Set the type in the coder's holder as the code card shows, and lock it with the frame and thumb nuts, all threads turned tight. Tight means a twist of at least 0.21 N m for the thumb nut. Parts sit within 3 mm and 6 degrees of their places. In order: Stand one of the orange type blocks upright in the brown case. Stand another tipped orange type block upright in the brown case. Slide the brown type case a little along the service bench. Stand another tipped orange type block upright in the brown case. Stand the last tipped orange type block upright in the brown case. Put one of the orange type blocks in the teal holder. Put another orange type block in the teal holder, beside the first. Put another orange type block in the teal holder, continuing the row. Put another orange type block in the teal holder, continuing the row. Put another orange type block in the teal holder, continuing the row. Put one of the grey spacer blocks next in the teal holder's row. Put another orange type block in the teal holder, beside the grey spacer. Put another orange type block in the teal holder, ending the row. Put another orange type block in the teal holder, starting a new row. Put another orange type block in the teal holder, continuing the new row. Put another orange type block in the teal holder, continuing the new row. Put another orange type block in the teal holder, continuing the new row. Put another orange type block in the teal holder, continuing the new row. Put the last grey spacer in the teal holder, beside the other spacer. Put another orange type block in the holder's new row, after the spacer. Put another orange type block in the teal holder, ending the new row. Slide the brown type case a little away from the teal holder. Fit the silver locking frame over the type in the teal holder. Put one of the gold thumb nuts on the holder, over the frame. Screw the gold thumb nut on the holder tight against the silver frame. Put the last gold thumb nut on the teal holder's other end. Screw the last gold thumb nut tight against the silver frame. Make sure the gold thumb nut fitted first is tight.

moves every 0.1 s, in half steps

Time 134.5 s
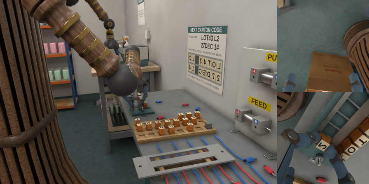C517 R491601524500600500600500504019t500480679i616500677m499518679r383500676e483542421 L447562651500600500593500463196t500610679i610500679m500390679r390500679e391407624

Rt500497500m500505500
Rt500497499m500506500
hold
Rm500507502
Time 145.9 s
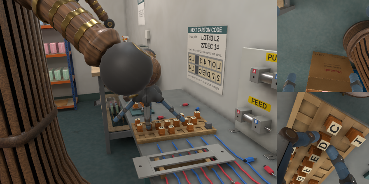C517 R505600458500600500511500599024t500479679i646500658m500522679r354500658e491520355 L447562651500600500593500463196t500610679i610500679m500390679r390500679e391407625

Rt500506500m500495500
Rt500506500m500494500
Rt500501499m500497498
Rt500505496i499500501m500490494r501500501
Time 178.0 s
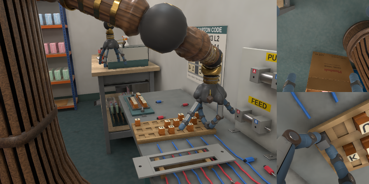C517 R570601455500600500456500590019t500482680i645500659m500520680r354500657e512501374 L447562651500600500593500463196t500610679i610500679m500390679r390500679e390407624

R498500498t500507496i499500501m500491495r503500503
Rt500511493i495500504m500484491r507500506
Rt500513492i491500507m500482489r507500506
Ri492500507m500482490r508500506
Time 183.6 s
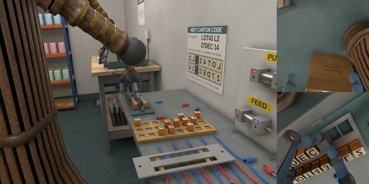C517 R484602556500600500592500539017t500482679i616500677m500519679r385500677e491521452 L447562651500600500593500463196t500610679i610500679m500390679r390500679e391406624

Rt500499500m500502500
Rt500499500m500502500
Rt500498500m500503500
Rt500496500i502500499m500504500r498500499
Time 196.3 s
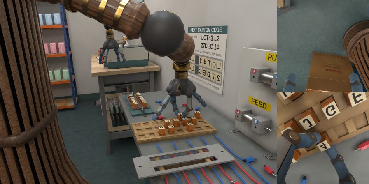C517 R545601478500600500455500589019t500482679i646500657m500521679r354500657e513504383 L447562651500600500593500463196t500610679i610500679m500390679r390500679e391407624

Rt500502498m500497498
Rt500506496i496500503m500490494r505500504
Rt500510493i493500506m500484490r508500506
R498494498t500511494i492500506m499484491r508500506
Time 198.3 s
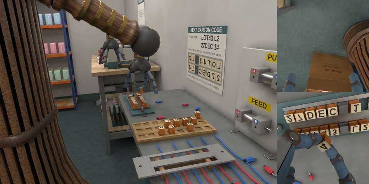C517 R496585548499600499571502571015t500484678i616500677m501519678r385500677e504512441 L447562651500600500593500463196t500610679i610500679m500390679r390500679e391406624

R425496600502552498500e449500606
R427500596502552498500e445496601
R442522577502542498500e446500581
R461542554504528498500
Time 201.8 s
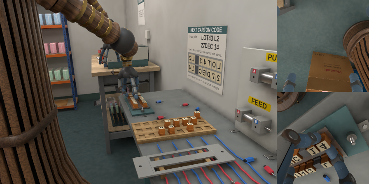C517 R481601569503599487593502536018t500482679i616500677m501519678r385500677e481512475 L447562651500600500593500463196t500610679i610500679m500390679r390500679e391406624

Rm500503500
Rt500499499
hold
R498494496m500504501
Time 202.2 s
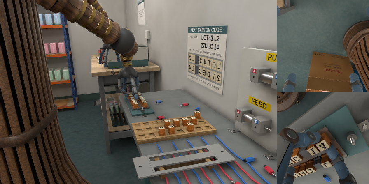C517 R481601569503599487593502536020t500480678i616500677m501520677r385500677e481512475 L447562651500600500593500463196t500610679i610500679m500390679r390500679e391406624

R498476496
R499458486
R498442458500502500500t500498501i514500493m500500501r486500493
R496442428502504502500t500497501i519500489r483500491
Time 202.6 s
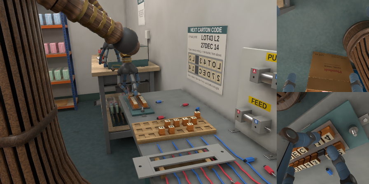C517 R481593565503599488593502536024t500480678i619500676m501523678r382500676e486512470 L447562652500600500593500463196t500610679i610500679m500390679r390500679e391406624

R493464396502504502500i518500489m499499501r483500490e549532404
R492490375502506500500i515500490m499500500r484500489e542542388
R493500367502506502500i512500491r486500490e528550381
R493500369500506502500i508500493r490500492e514548381
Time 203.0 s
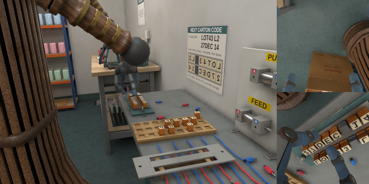C517 R480588540502600492595500532026t500477679i641500662m500523679r359500662e495522443 L447562651500600500593500463196t500610679i610500679m500390679r390500679e391406624

R492502373500506502500i505500496e506544384
R490502375500506502500i502500498e508530386
R492500377500506502500i505500496e532490389
R494498376500506502500r499500499e557444393
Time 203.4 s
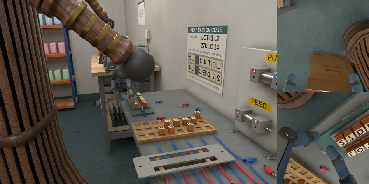C517 R478588514502600495596500528026t500477679i644500659m500523679r355500658e499528415 L446562651500600500593500463196t500610679i610500679m500390679r390500679e391407624

R495500370500506502500i502500498e550442386
R493502365500508502500e518472377
R493500369500508504500e492490373
R492500373500506504500e480490373
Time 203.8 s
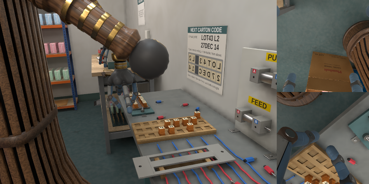C517 R477588486501600498597499523026t500477679i646500657m500523679r354500657e504520387 L447562651500600500593500463196t500610679i610500679m500390679r390500679e391407624

R492502373500506502500e474482371
R492504373502506502500e466474370
R496522390500504502500e464474386
R496546414500504502500
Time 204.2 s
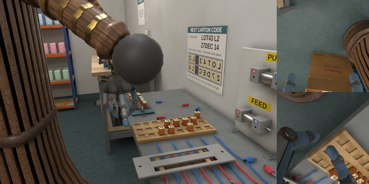C517 R476590460500600500598500519026t500477679i646500658m500523679r354500657e496515358 L446562651500600500593500463196t500610679i610500679m500390679r390500679e391407625

R499560448e457514448
R501564476
R500556492
R500544496
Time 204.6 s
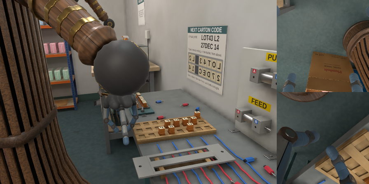C517 R477604453500600500598500518026t500477679i646500658m500523679r354500657e489519351 L446562651500600500593500463196t500610679i610500679m500390679r390500679e391407625

R500524498
R498508496
hold
hold
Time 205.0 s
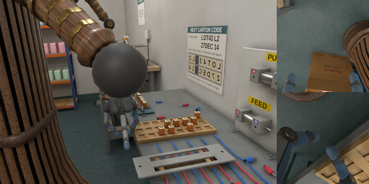C517 R477607453500600500598500518026t500477679i646500658m500523679r354500657e488519351 L447562651500600500593500463196t500610679i610500679m500390679r390500679e391407625

hold
hold
R498500500
R498500502
hold
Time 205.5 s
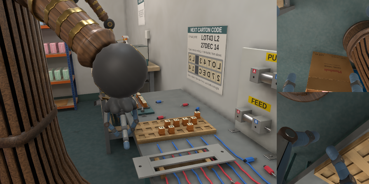C517 R477607453500600500598500518026t500477679i646500658m500523679r354500657e488520351 L447562651500600500593500463196t500610679i610500679m500390679r390500679e391407625

hold
hold
R508498498
R516498501
R520500503
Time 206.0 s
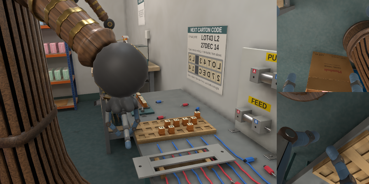C517 R479607453500600500598500518026t500477679i646500658m500523678r354500657e489519351 L447562651500600500593500463196t500610679i610500679m500390679r390500679e391407625

R520500503
R522500501
R524500501m501508504
R526502501m501512506
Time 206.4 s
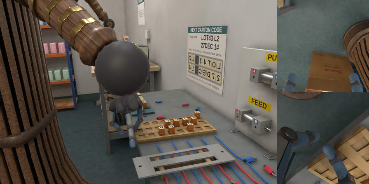C517 R483607454500600500598500518016t500477679i646500658m500513674r354500657e490519352 L446562651500600500593500463196t500610679i610500679m500390679r390500679e391407625

R526504501m501516507
R528504501m501520509
R528504501m500522510
R526504501m500525511
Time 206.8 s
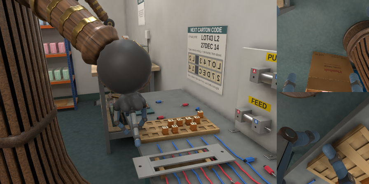C517 R487607455500600500598500518015t500477679i646500658m500512673r354500657e491518353 L446562651500600500593500463196t500610679i610500679m500390679r390500679e391407625

R524504501m500527511e512492507
R518504499m500529511
Rm501530511
Rm500530511
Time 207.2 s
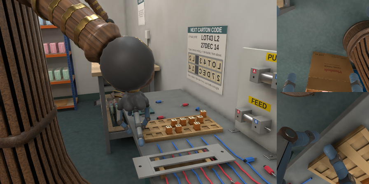C517 R490606456500600500598500518019t500477679i646500658m500516675r354500657e492517353 L446562651500600500593500463196t500610679i610500679m500390679r390500679e391407625

Rm501531511
R506502496m501533511
R500486496m501534511
R496462496m500533510
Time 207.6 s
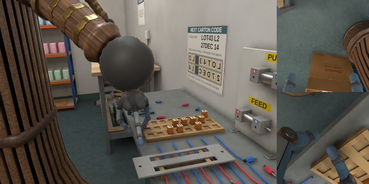C517 R490605456500600500598500518032t500477679i646500658m501529681r354500657e492517353 L446562651500600500593500463196t500610679i610500679m500390679r390500679e391407625

R496430496
R500406492500504500500m499510502e517468489
R516408467500512500500m500484496e506460468
R537426438500522502500m500476493e485460441
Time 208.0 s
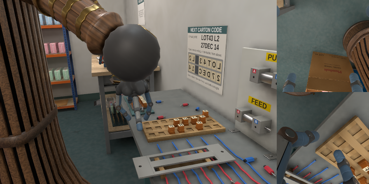C517 R491587453500600500599500514049t500477679i646500657m500546686r354500657e494510348 L447562651500600500593500463196t500610679i610500679m500390679r390500679e391407625

R559458411500530502500m500478493e462466422
R571486395500538500500e446472417
R578498388498540500500
R576500390498540500500
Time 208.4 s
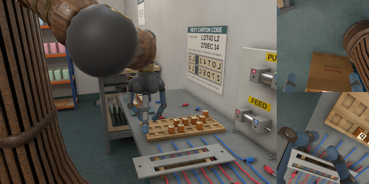C517 R506582432499600500599501487028t500477679i646500657m500524679r354500657e482504330 L447561651500600500593500463196t500610679i610500679m500390679r390500679e391407624

R576500392500540500500
R574500392500540500500e448480451
R571500395498538500500e460480462
R565498403498534498500e467488472
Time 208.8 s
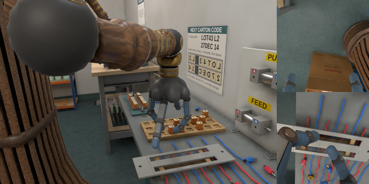C517 R523582408499600500591501458027t500477679i646500657m500524679r354500657e470500319 L446562651500600500593500463196t500610679i610500679m500390679r390500679e391407625

R548498426498526498500e477492481
R532498452498518498500
R515500477
hold
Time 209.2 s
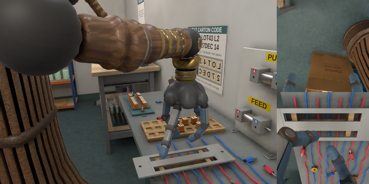C517 R531582397499600500584501445027t500477679i646500657m500524679r354500657e467499316 L447562651500600500593500463196t500610679i610500679m500390679r390500679e391407625

hold
Rt500499500
Rt500487504i495500504m500512504r505500504
Rt500461508i484500512m500540508r516500512
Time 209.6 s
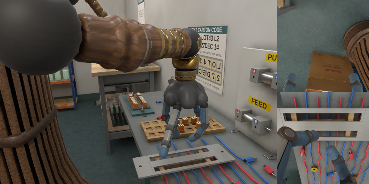C517 R531582397500600500584500446033t500473680i645500658m500526680r355500658e467499316 L447562651500600500593500463196t500610679i610500679m500390679r390500679e391407625

Rt500439506i472500518m500565505r528500518
Rt500437498i470500516m500567497r530500516
Rt500454492i479500510m500549491r521500510
Rt500473492
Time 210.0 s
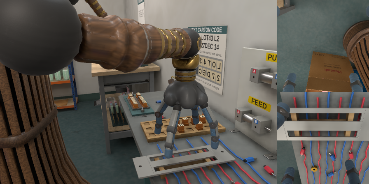C517 R531582397500600500584500446178t500401683i613500677m500599683r387500677e467499316 L447562651500600500593500463196t500610679i610500679m500390679r390500679e391407625

Rm500511496
hold
Rt500499500
Rt500503500i499500500m500499500r502500500
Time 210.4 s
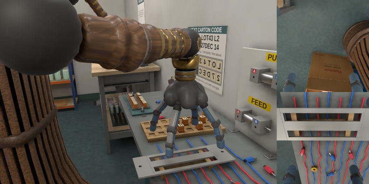C517 R531582397500600500584500446195t500388678i610500679m500610679r390500678e467499316 L447562651500600500593500463196t500610679i610500679m500390679r390500679e391407625

R496510498t500511500i493500500m500493500r507500500
R496528500t500513500i488500500m500488500r512500500
R494546500502500500500t500511500i488500500m500488500r512500500
R494560502t500507500i489500500m500490500r511500500e494526510
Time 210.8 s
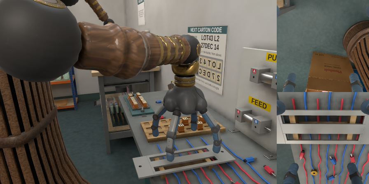C517 R530588397499600500584501446176t500402679i598500679m500598679r402500679e466502317 L447562651500600500593500463196t500610679i610500679m500390679r390500679e391407625

R496562502t500505500i495500500m500495500r505500500e495526512
R496556500t500499500i499500500m500499500e495524512
R496544498t500499501i492500501m500492501r508500501e496520510
R496536498t500499500i498500500m500499500r501500500e496516508
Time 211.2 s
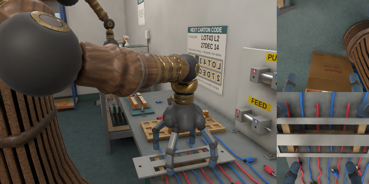C517 R530601398499600500584501446168t500404679i592500679m500592679r408500679e465507320 L447562651500600500593500463196t500610679i610500679m500390679r390500679e391407625

R498522498t500501500m500499500r501500500
Rt500507501i493500501m500493501r507500501
Rt500503500i501500500m500501500r499500500
hold
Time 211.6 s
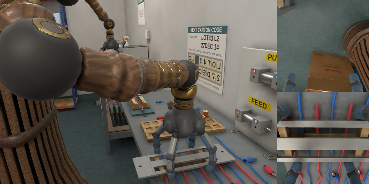C517 R530603397499600500584501446159t500409679i588500680m500588680r412500680e464509320 L447562651500600500593500463196t500610679i610500679m500390679r390500679e391407625

Ri502500499m500502499r498500499
Rt500505499i494500499m500494499r506500499
Rt500511500i489500500m500489500r511500500
Rt500513500i488500500m500488500r512500500
Ri495500500m500499500r505500500
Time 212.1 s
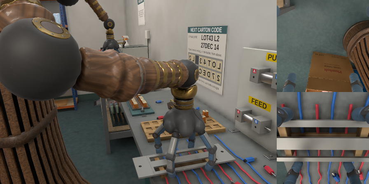C517 R530603397500600500584501446145t500418679i582499679m500582679r418501679e464509320 L447562651500600500593500463196t500610679i610500679m500390679r390500679e391407625

Rt500497500i496501500m500496500r504499500
Rt500502500i488501500m501487500r513499500
Rt500509500i479501499m501477499r522498499
Rt500513500i478502499m502477499r522498499
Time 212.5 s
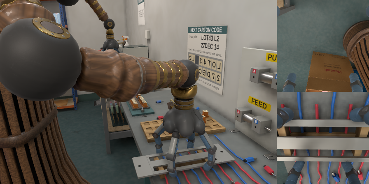C517 R530603397499600500584501446142t500417679i579497679m498578679r423502679e464509320 L447562651500600500593500463196t500610679i610500679m500390679r390500679e391407625

Rm503480499r518497499
Ri480505499m505482499r518496499
Rr518495499
Rm506482499r518494499
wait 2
R498478500i480506499m507482499r518493499
R496456504
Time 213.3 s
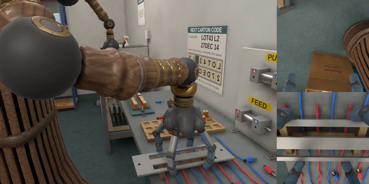C517 R530601398499600500584501446141t500418679i578497679m498578679r423502679e464508320 L447562651500600500593500463196t500610679i610500679m500390679r390500679e391407625

R493442520500494498500m508482499r518492499
R488438545500484498500e536474506
R478458579500474500500i480507499m509482499r518491499e557486527
R473484605500468502500e568504549
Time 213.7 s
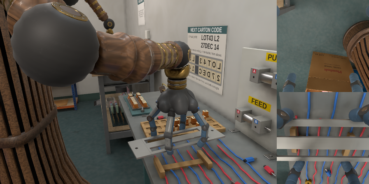C517 R526591411500600500591500458141t500417679i578497679m498578679r423502679e471504322 L446562651500600500593500463196t500610679i610500679m500390679r390500679e391407625

R470496615500466502500m510482499r518490499e571512562
R468498617500466500500e571512570
R468498617502466500500e568514576
R468496615502466500500i480508499m510482499r518489499e566512581
